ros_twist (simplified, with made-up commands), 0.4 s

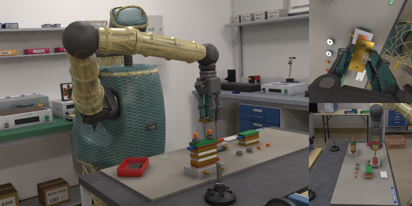R 543 24 146, 0 1 -100, -100 8 0, 40. Camera 1482 -972 410, -78 61 -15, 62 78 -6

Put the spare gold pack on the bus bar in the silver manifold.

twist: {linear: {x: 0.000, y: 0.002, z: -0.112}, angular: {x: 0.00, y: 0.00, z: 0.00}}
gripper: {position: 0.030}
